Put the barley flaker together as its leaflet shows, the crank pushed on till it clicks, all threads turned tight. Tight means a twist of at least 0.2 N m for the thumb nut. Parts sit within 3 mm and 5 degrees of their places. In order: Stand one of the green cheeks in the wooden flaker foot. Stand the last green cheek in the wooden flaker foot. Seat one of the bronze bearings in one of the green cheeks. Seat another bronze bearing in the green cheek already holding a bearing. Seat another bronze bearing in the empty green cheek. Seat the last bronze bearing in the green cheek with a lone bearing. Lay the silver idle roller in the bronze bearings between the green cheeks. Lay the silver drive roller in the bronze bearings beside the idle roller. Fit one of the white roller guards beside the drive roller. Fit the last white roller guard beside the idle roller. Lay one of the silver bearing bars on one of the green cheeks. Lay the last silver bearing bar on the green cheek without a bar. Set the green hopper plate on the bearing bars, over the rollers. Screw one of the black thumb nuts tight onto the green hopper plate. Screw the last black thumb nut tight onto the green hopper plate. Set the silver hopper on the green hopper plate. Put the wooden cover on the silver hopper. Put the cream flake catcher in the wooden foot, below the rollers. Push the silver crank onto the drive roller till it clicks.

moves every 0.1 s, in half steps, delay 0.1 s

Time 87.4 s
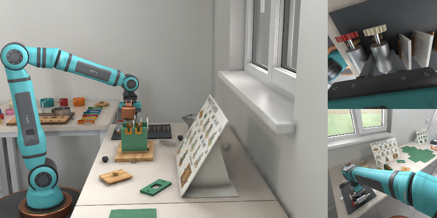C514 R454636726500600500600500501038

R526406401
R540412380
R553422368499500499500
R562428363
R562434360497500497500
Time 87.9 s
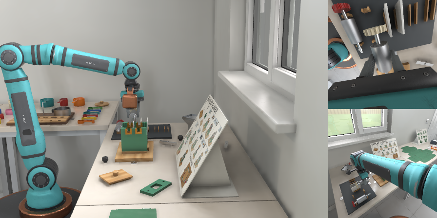C514 R460619706501600500600499499038

R564438359
R559444357497500497500
R555450353497500497500
R540464353
R520478358
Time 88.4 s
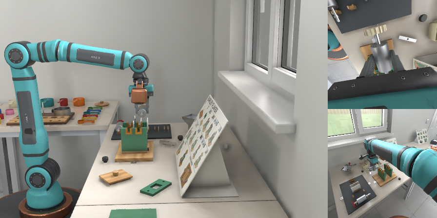C514 R473607677502600499600498500038

R489498378499498501500
R464514401500498503500
R458528438501498504500
R466534466
R482526489500498503500
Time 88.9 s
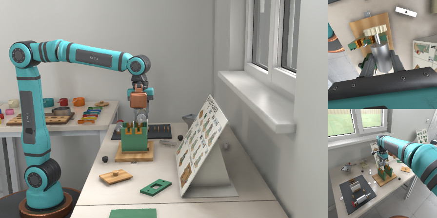C514 R471607653501600500600499500038

R492512497
hold
hold
R497504500501500499500
R497514500
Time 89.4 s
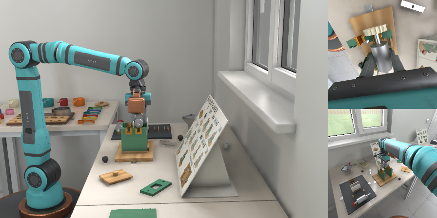C514 R469611651500600499600500501038

R497522500
R499524501
R499522501
R499522501
hold
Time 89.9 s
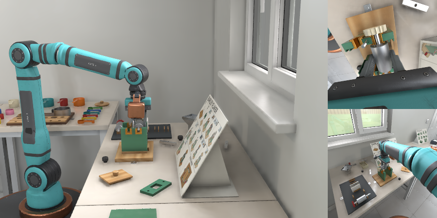C514 R469617651500600500600500501038

R497504500
hold
hold
R499500501500500500510
hold
hold
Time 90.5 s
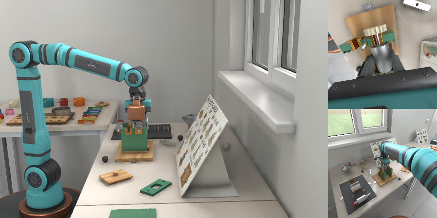C514 R469619651500600500600500501038

hold
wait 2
R497474500
R497452500
R497438503
R495444507
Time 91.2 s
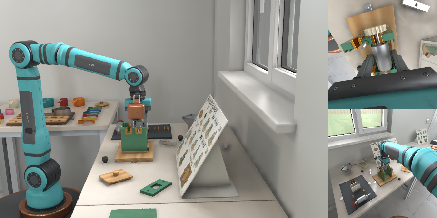C514 R469616651500600500600500501048

R489458518500498500500
R480470532500496500500
R472480552
R465484572500496497503
R460492596500496497500
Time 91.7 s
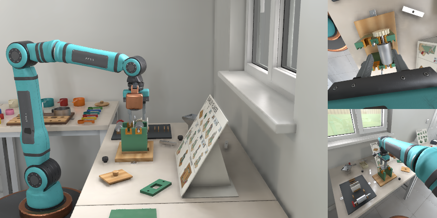C514 R466608656500600500600500503048

R455498614500498497504
R448512631
R444522640
R439530647
R437534648501502501500
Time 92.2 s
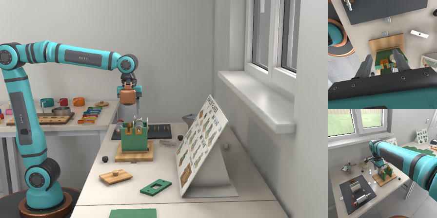C514 R457608679502600499600498504053

R437538648
R438540646503502503503
R439542641
R444540629504502502500
R454536604
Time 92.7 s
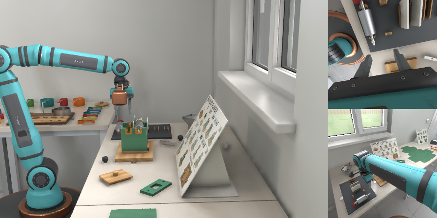C514 R445616710501600499600499503056

R465530575
R479532546501502501500
R489534526
R495528513
hold
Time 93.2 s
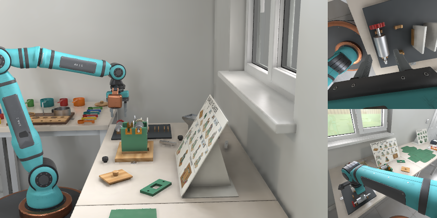C514 R438624725500600499600500501056

hold
R497498500
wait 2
R500528500
R500556500
R500574500
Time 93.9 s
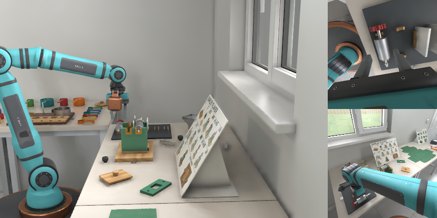C514 R438627726500600500600500501056

R499566499
R497544500
hold
hold
hold
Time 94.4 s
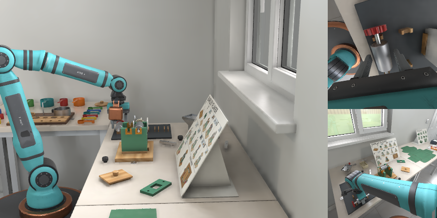C514 R438639726500600500600500501056

R499498499500500500460
R499498499500500500460
R499498499500500500460
R497498500500500500490
R497498500500500500490
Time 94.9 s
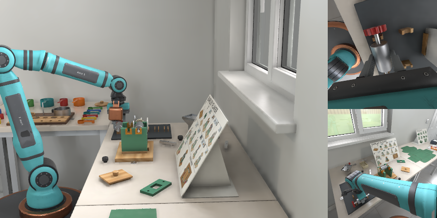C514 R438639726500600500600500501038

R497498500500500500490
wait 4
R500472497500500497500
R502446490502500493500
R507422464501500483500
R513412431501500472500
R519410393500502462500
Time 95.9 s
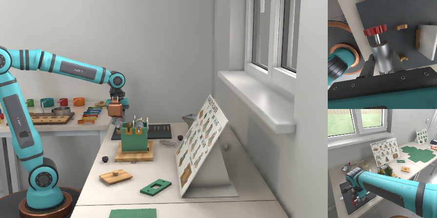C514 R439632723505600500600495501038

R523412371501502456500
R524418362499502455500
R524424362499502457500
R523428368498502459500
R523432371499502460500
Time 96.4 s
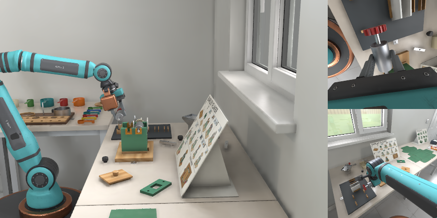C514 R444615697534594501594466500038

R525436375499502460500
R526444377499502460500
R529450377498502462500
R533460376498502462500
R540470375499500460500
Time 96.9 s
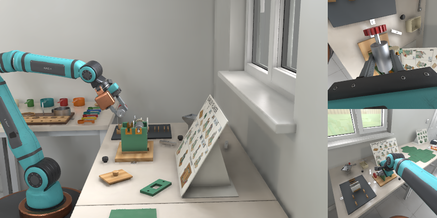C514 R450604671558581502581442500038

R542492389499502463500
R543514413499502469500
R535534444497502476500
R525546472498500483500
R512540489
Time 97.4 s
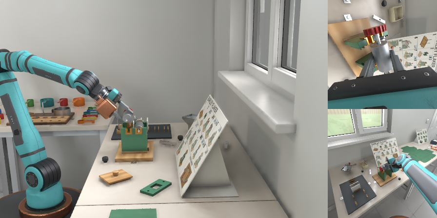C514 R459606652575567501567425501038

hold
hold
hold
R497498500
R497506500
R497516500501500499500
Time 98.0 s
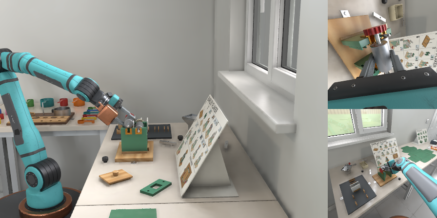C514 R460611651576565501565424501038

R497522500
R497524500
R497524500
R497520500
R497514500
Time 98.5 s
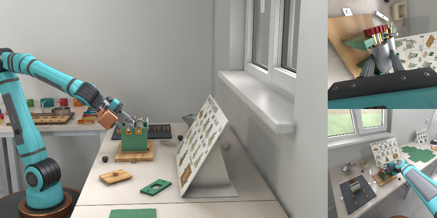C514 R460616651576564501564424501038

hold
hold
hold
R499500501500500500510
R499500501500500500509
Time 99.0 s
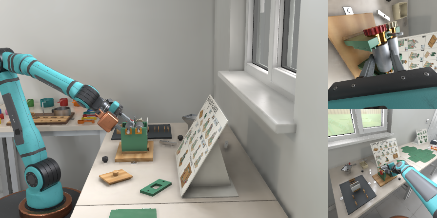C514 R460618651577564501564423501038

hold
hold
hold
hold
R477482499
R459466502
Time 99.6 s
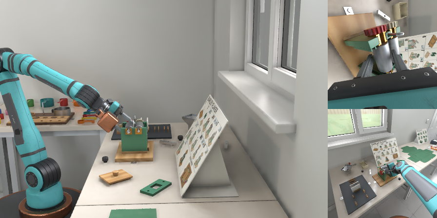C514 R460618651577564501564423501047

R445454514500500508500
R446458533499500517494
R460468563500498527500
R472476588500498533494
R488482603498498534500
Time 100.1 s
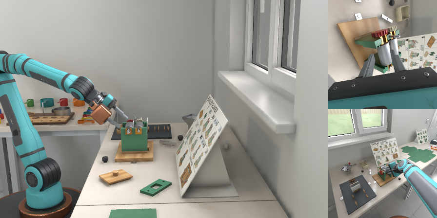C514 R451611656572570501570428501041

R502492606498500534500
R513498607498500531494
R523506609500500533500
R528512612500498533500
R535518619501498534495
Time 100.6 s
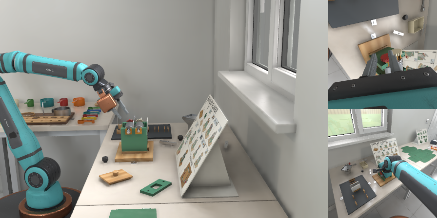C514 R451609677553585500585447502029

R540522631502500538500
R545524642501500543500
R546528650501500545500
R547530647501500545500
R539528632502500544500
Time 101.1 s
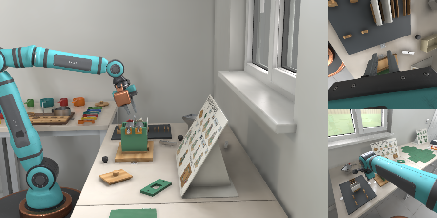C514 R459614704528596499596472501024

R533528611502500538500
R520534579503500530500
R512536549502498523500
R503528524
hold
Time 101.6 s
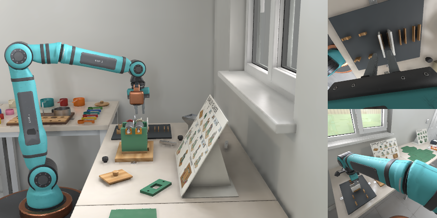C514 R466621725503600499600497501024

hold
hold
hold
R500514500
R500530497501502501500
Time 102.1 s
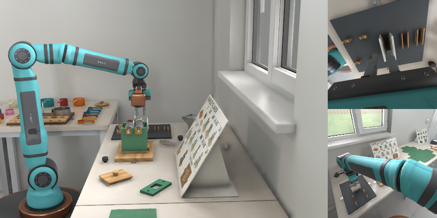C514 R466622727500600500600500501024

R500540497
R499536499
R497522500
hold
hold
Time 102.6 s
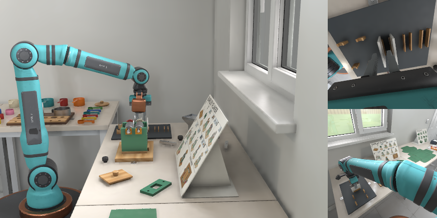C514 R467629726499600500600501501024

R499498499
R499496499500500497476
hold
hold
R499498499500500500500
hold
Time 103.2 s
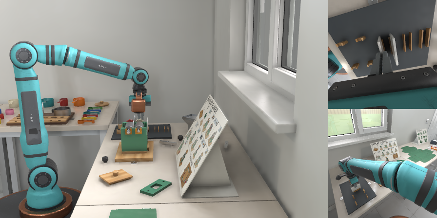C514 R467630726501600500600499501004

hold
hold
R497468497
R495438491
R484412461500502503500
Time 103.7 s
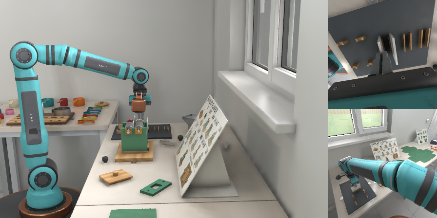C514 R467628726500600500600500501004

R471408424
R460412388500504506500
R453414365498504504500
R451418353497506506500
R449422349
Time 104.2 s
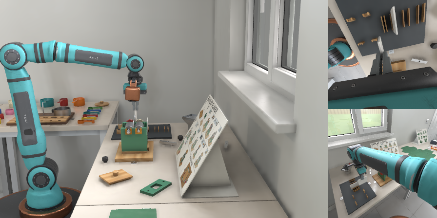C514 R460609707498600501600502498004

R454428345496504504500
R458434341497502503500
R468448337497500500500
R480462335499496499500
R491478347499494496500
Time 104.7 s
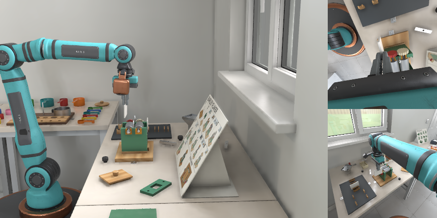C514 R452596675496600500600504497004

R497492365497492494500
R501508402497494494500
R500518438499496496500
R500518470
R499512487499498499500
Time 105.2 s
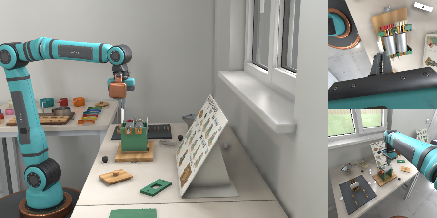C514 R451596652500600501600500501004

hold
hold
hold
R499512501
R500526503501500499500
R500540503
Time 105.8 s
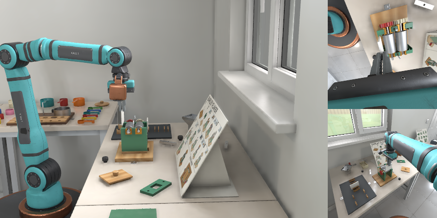C514 R451597651500600500600500501004

R499546501
R499550501
R499550501
R499544501
R499536501
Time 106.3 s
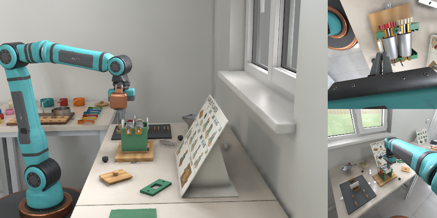C514 R452607651500600500600500501004

R499522501
hold
R499502501
hold
hold
R499498501500500500510
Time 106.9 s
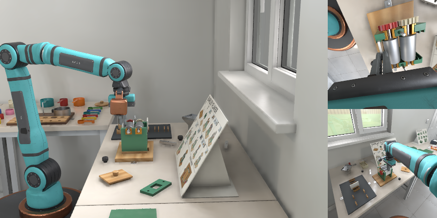C514 R451612651500600500600500501004

hold
hold
hold
hold
hold
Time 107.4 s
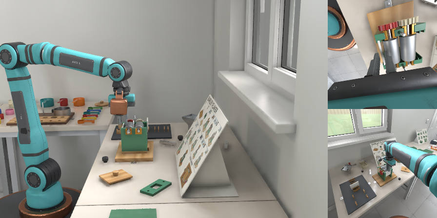C514 R452612651500600500600500501014

R499478511
R503458527500500500503
R508448560500500500503
R515456594500502500503
R526476624
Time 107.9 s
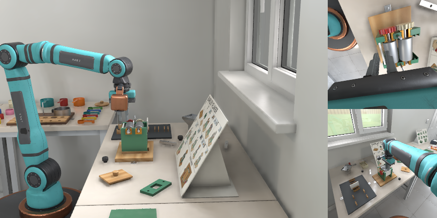C514 R452607655500600500600500501017

R535494643501500499503
R542512651
R546524652
R549530653
R551534651
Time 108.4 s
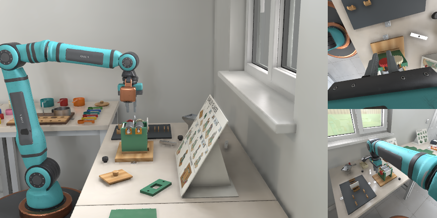C514 R460606683501600500600499501021

R551536651
R549538647501500501503
R544538638
R539540621
R528544591
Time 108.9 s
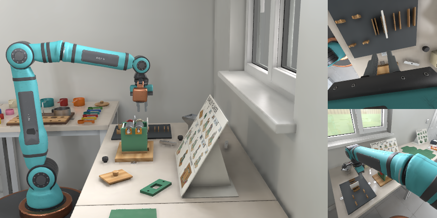C514 R471614714500600499600500501024

R518546559
R510534529
R502518511
hold
hold
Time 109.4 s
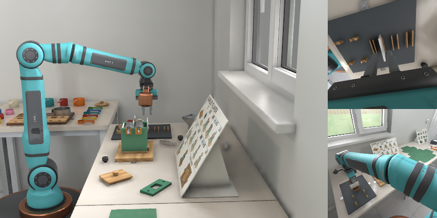C514 R475622727500600500600500501024

R499498499
hold
hold
R497514497
R497530497
R497540497
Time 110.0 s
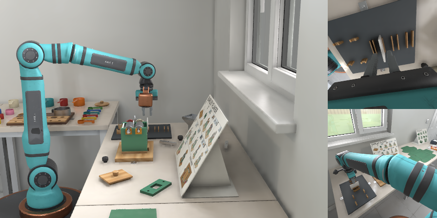C514 R475624727500600500600500501024

R497536497
R497522497
hold
hold
hold
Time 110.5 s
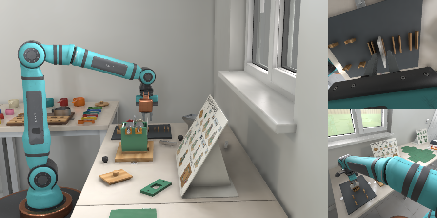C514 R475630726500600500600500501024

R499496499501502499475
hold
hold
R497498500499500499500
hold
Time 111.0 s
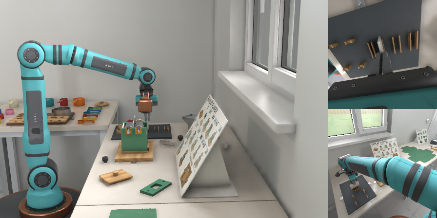C514 R475630726500600501600500500004

hold
hold
R500468497
R499438490
R503414459
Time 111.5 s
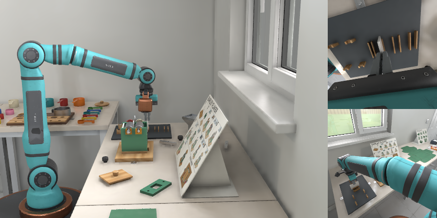C514 R475628726500600500600500500004

R505412422500498497500
R510414386
R511418363500496497500
R512420349499498496500
R512424343
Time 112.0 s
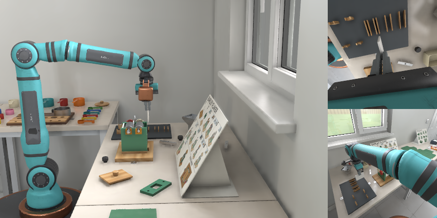C514 R477610707502600501600498502004

R509426340497498497500
R506430340
R501442337497500500500
R494456338499502501500
R488472349498504504500
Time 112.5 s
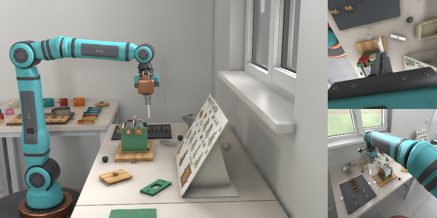C514 R479596674503600501600497503004

R482488370
R483506407497502506500
R487522441
R493522471
hold
